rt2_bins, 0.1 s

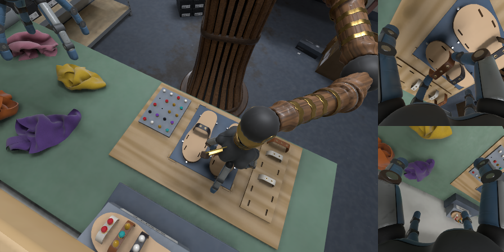R 555 -607 350, 28 1 -96, 47 87 14, 195, tips 0 -110 179, 109 0 179, 0 109 179, -109 0 179. L 755 -20 108, 0 0 -100, -34 -94 0, 77, tips 0 49 179, 126 0 172, 0 -47 179, -126 0 172. Camera 945 -174 743, -42 0 -91, -13 99 6

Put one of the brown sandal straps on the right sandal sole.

0 128 128 128 128 128 128 0 128 128 128 128 128 128 128 128 128 128 128 128 118 111 128 128 128 128 174 128 128 128 128 128 128 128 128 128 128 128 128
